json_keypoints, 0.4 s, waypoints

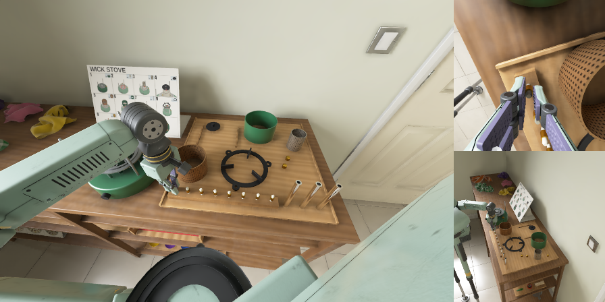R 548 -14 65, 0 0 -100, 63 -78 0, 10. Base. Head -28 46. Camera 227 -38 507, 61 -33 -72, -47 -88 0
{"arm": {"points": [547.5, -14.5, 185.3, 538.0, -2.7, 65.3, 557.1, -26.2, 65.3]}, "base": [0.0, 0.0, 0.000], "head": [-0.488, 0.804]}

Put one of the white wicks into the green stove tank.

{"arm": {"points": [562.6, -9.5, 236.7, 554.2, 0.5, 116.7, 571.4, -19.5, 116.7]}, "base": [-0.2, 0.1, 0.000]}
